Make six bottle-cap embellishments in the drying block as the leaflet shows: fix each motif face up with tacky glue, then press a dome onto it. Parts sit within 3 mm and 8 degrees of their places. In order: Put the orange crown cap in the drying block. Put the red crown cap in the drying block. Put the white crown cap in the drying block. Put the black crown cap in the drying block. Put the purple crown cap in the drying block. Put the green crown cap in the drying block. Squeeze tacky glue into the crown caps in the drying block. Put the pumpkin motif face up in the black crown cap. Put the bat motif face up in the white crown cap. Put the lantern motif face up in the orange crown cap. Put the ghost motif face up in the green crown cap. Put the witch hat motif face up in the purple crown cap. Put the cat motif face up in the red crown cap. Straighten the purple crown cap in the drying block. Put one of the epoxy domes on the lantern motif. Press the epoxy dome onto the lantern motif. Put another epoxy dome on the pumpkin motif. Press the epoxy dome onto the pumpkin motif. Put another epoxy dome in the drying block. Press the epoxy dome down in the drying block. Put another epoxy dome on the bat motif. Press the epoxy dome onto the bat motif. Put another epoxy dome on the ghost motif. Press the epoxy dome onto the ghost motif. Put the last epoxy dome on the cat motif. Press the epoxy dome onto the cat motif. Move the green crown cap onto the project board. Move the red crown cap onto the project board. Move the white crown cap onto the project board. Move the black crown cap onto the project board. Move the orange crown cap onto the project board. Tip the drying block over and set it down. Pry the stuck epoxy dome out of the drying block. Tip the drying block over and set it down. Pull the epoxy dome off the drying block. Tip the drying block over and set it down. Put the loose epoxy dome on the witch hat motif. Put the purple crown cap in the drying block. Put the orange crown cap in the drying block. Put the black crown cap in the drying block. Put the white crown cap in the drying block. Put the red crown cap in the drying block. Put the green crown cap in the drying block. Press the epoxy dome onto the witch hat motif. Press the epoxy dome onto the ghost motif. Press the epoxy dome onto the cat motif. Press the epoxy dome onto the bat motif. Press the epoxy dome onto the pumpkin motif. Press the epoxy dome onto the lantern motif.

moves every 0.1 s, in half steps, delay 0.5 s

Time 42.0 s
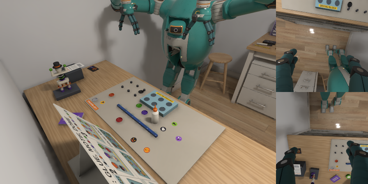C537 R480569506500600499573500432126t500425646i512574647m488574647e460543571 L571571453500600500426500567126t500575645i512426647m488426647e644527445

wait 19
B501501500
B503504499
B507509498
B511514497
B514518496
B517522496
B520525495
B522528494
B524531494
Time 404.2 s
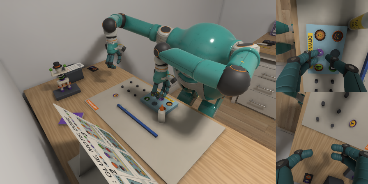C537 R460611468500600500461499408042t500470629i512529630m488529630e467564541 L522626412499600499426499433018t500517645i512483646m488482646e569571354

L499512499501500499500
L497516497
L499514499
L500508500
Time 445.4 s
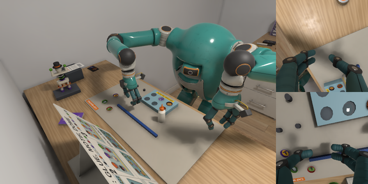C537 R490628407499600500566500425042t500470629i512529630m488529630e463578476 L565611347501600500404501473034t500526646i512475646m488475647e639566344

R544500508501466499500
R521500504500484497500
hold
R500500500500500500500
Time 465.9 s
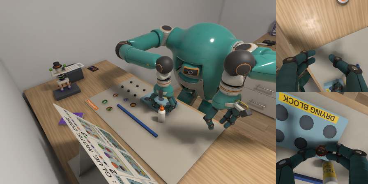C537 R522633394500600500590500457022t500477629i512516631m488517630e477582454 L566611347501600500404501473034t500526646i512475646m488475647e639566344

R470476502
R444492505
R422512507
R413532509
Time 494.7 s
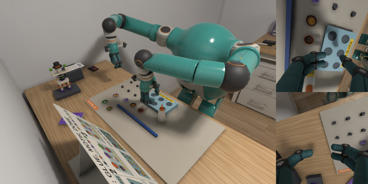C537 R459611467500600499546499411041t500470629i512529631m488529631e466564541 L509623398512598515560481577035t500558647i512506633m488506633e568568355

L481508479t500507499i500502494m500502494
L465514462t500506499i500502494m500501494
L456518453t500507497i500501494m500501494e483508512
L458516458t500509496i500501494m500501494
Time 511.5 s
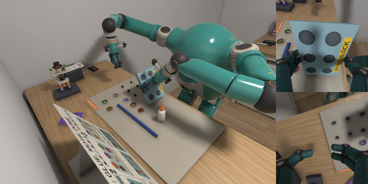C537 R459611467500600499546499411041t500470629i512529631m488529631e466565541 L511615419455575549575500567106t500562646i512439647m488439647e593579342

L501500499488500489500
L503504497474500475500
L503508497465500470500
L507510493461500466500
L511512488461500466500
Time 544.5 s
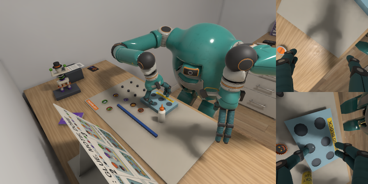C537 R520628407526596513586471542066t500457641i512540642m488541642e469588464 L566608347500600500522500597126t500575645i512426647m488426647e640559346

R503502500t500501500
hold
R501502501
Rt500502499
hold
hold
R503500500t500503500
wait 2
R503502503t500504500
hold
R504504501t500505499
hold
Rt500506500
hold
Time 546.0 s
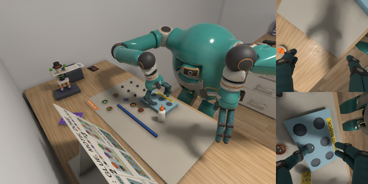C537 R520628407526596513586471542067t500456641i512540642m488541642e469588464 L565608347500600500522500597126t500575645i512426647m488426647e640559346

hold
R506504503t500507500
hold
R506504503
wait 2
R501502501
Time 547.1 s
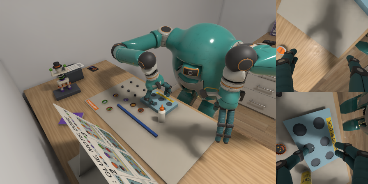C537 R520628407525596513586472542066t500457641i512540642m488541642e469588464 L565608347500600500522500597126t500575645i512426647m488426647e640559346

R497492497499504499500t500497500
R500494494500528500500t500496500
R502498489500556500500t500496500
R502500486500568500500e487494523
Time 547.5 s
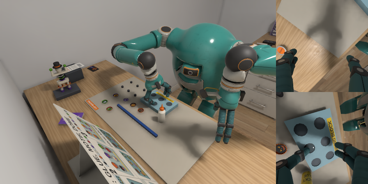C537 R520628407526596513586471542061t500462641i512540642m488541642e469588464 L566608347500600500522500597126t500575645i512426647m488426647e640559346

R501500487500568500500
R500502489500568500500t500499500
R498504487500564500500
R498506493500538500500
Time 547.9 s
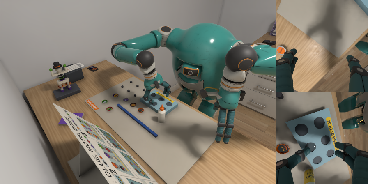C537 R519626406528596509591471529063t500460641i512540642m488541642e468587466 L566608347500600500522500597126t500575645i512426647m488426647e640559346

R500508497501514499500
hold
R500502500
hold
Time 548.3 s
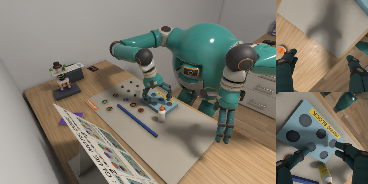C537 R519627403529596494593471480065t500459641i512540642m488541642e466586470 L566608347500600500522500597126t500575645i512426647m488426647e640559346

hold
R500502500
R501502499
hold
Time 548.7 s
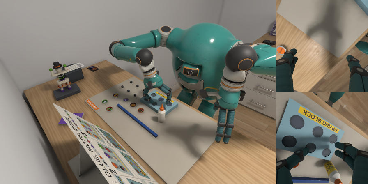C537 R519628402528596491590470469065t500459641i512540642m488541642e466587470 L566608347500600500522500597126t500575645i512426647m488426647e640559346

R500502500
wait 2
R501500499
Rt500499501
R503502500
hold
Rt500499500
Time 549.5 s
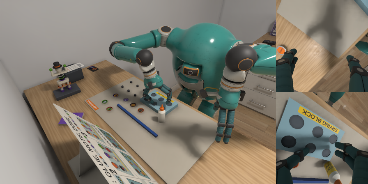C537 R519628402528596491590470469064t500459641i512540642m488541642e466587470 L566608347500600500522500597126t500575645i512426647m488426647e640559346

hold
R500500500500500500500
R501500499
hold
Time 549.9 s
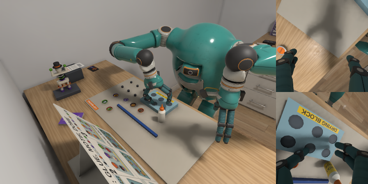C537 R520628402528596491590471469065t500459641i512540642m488541642e466587470 L566608347500600500522500597126t500575645i512426647m488426647e640559346

R500500497
hold
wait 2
R503500500
Rt500500499
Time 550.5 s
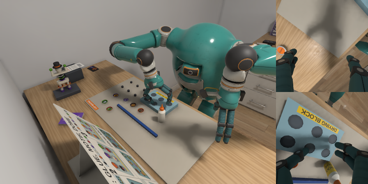C537 R520628402528596491590471469065t500458641i512540642m488541642e466587470 L566608347500600500522500597126t500575645i512426647m488426647e640559346

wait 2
R500500500t500503497i500496494m500495494
R497498500t500509493i500489489m500488489
R496492502t500511493i500499500m500498500
R496486502t500504500i500500502m500500502 L497500500
R496474502t500498500i500497496m500498496 L482504508499504499500
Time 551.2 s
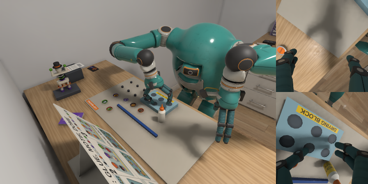C537 R520628401528596491590471469065t500458640i512540642m488541642e466587470 L566608347500600500522500597126t500575645i512426647m488426647e640559346

R496462502t500502495i500497493m500497493 L462508517497508497500
R497456500t500500495i500498494 L432512532494514495500
R497452503t500502496i500498498m500498498 L405516546493520493500e385496483
R488450513501504501500i500497499 L394520557493522490500
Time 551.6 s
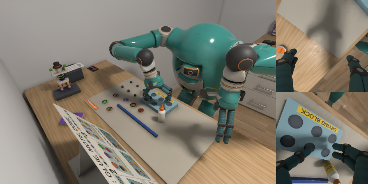C537 R520627401528596491590471469050t500467634i512535637m488534637e466586470 L565608347500600500522500597126t500575645i512426647m488426647e640559346

R471452528504510504500t500501499e488462527 L396520564493524490500
R451470553509516505500t500502500e478470553 L406522574493524490500
R433490574510524507500t500500501i500498499m500498499e469484580 L416522581491524492500
R424500587509528508500t500501500i500500499m500499500e469490594 L429522590493524490500
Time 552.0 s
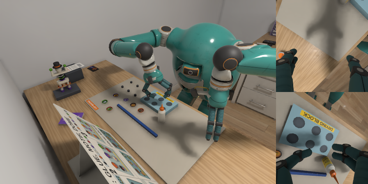C537 R519619402528596491590471469047t500468631i512532632m488532631e466581469 L554610352503600497530502595126t500575645i512426647m488426647e622559343

R420502592510530510500e474488604 L440522600494524489500
R417500592510530510500i500501500e484486602 L454522608494524489500
R418500590510530510500e491486604 L464520614494524489500
R418500590510530510500t500501500e498484608 L473520617497524489500
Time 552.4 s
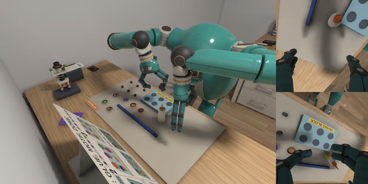C537 R511610410524597492588475459043t500469630i512529631m488530631e461575481 L533614367510599490547504588126t500575645i512426647m488426647e593560345

R418500590510530510500e506482605 L481520611497522489500e420494573
R418498590509530511500 L487514587497516492500e443476567
R418500590509530511500 L493510554498510496500e465484546
R422500586506528511500 L497504524
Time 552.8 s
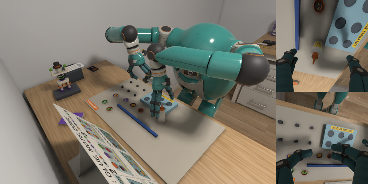C537 R493610430516599494577484439042t500469630i512529630m488529631e457572504 L521619390516597482563504578126t500575645i512426647m488426647e568561357

R426500579505526510500 L500502506
R445500558503520508500
R466500536503514506500
R484500518
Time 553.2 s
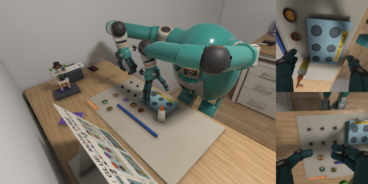C537 R475610451508600497562493422042t500470630i512529630m488529631e460568527 L517623411521595477574501568126t500575645i512426647m488426647e555558371

R495500506501502501500
hold
hold
L504518496
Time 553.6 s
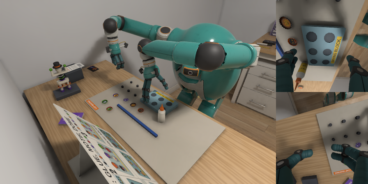C537 R461611466501600499547499412042t500470630i512529630m488529631e466566540 L517623413520595477574500567126t500575645i512426647m488426647e555558371

L508536491499500499500
L510542490
L508536491
L507528493
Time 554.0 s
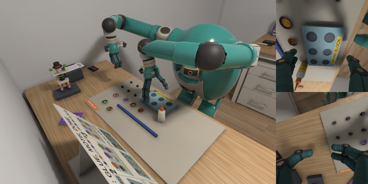C537 R459611468500600500545500411042t500470630i512529630m488529631e466566541 L517623413520595477574500567126t500575645i512426647m488426647e555558371

L504520496
hold
hold
L500500500
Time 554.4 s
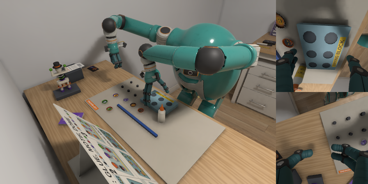C537 R459611468500600500545500411042t500470630i512529630m488529631e466566541 L518630411521595476574500567126t500575645i512426647m488426647e555563369

hold
Lt500496500i500504500m500504500
Lt500488500i500512500m500512500
Lt500488500
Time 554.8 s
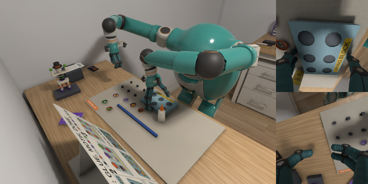C537 R459611468500600500546500411042t500470630i512529630m488529631e466566541 L519634410521595476574500567126t500575645i512426647m488426647e555564369

Lt500490500i500511500m500511500
L500500500501500499500t500494500i500512500m500511500
L500500500t500500502i500503501m500503501
Lt500488503i500510502m500510502
Lt500475503i500517503m500518502
Lt500472502i500520503m500521502
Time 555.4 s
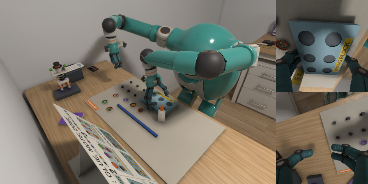C537 R459611468500600500546500411042t500470630i512529630m488529631e466566541 L519634410521595476574500567110t500564646i512436646m488438647e555564369

Lt500471500i500524501m500525501
hold
hold
hold
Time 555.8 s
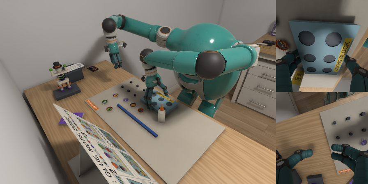C537 R459611468500600500546500411042t500470630i512529630m488529631e466566541 L519634410521595477574500567107t500562647i512439647m488439647e555564369

hold
L500496500
L500490500
L500482500
L500474500501500501500
L497470503504500504500
L495466506509500508500
L490466510515500514500
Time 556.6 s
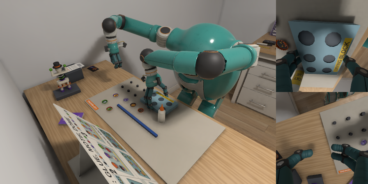C537 R459611468500600500546500411042t500470630i512529630m488529631e466566541 L519634410521595477574500567106t500562646i512439647m488439647e555564369

L491468513520500519500e533488471
L489474515526500522500e537494466
L486476515528498523500
L486476515528498523500
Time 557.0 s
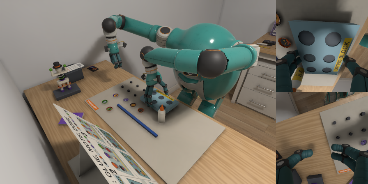C537 R459611468500600500546500411042t500470630i512529630m488529631e466566541 L519630410519596479574500567106t500562646i512439647m488439647e557562367

L488476516526500525500
L489476515528500526500
L491478513529500525500
L492480512529500525500
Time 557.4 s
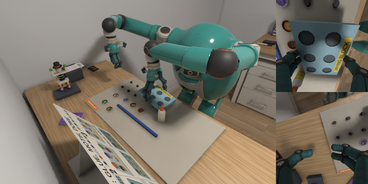C537 R459610468500600500545500411042t500470630i512529630m488529631e466565541 L516624414505600495574500567106t500562646i512439647m488439647e565561360

L493480507526500525500
L496480504526500525500
L499482504528500523500e550528473
L500486503526500522500e550526476
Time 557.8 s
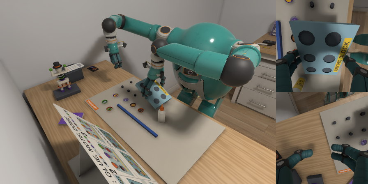C537 R459611468500600500546500411042t500470630i512529630m488529631e466565541 L513620417486598516574500567106t500562646i512439647m488439647e574565352

L501486501523500519500e546522480
L501488499518500516500
L503494500513500512500
L503492500509500508500
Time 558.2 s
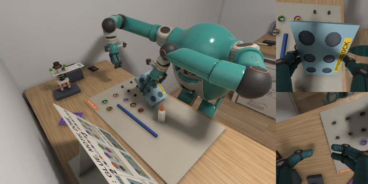C537 R459611468500600500546500411042t500470630i512529630m488529631e466565541 L511617419468588535574500567106t500562646i512439647m488439647e584572346

hold
L500496500
hold
hold
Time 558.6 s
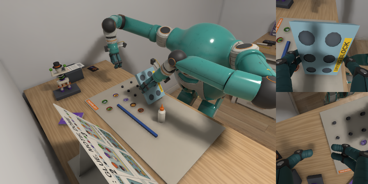C537 R459611468500600500546500411042t500470630i512529630m488529631e466566541 L510615419457577548574500567106t500562646i512439647m488439647e592577342

hold
L503494497509500508500
L504492498518500516500
L506494497525500520500
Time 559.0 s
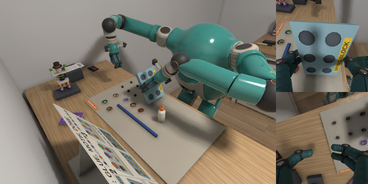C537 R459611468500600500545500411042t500470630i512529630m488529631e466566541 L510615420455575550574500567106t500562646i512439647m488439647e593577342

L504496498528500523500
L503498497529500525500
L504500498526500525500
L501500499523498522500
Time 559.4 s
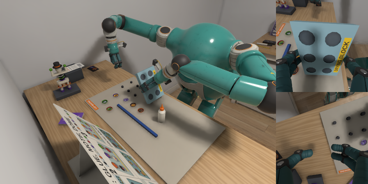C537 R459611468500600500546500411042t500470630i512529630m488529631e466566541 L510614419451569554574500567106t500562646i512439647m488439647e597580341

L501500499519498518500
L500502500515500514500
L501502501513500509500
L501500501512500508500
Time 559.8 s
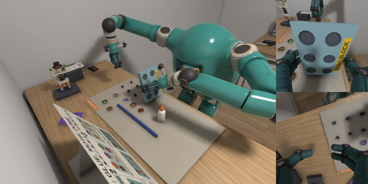C537 R459611468500600500546500411042t500470630i512529630m488529631e466566541 L511615419441547566575500567106t500562646i512439647m488439647e608591339

L500496500509500508500
L501498499507500507500
L501498499507500507500
L501498501507500507500
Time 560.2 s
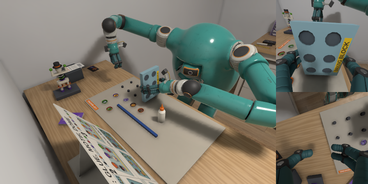C537 R459611468500600500545500411042t500470630i512529630m488529631e466566541 L511615419437534570574500567106t500562646i512439647m488439647e612599340

L501496501506500505500
L501496501506500505500
L501498501504500504500
hold
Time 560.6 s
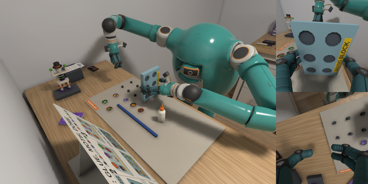C537 R459611468500600500546500411042t500470630i512529630m488529631e466566541 L511616419435525572574500567106t500562646i512439647m488439647e615606341

L500496500
Le499494499
hold
hold
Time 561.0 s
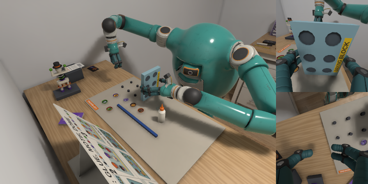C537 R459611468500600500546500411042t500470630i512529630m488529631e466566541 L511616419434520573574500567106t500562646i512439647m488439647e616611343

hold
L501492501496500496500
L501484501488500489500
L501474501480500481500
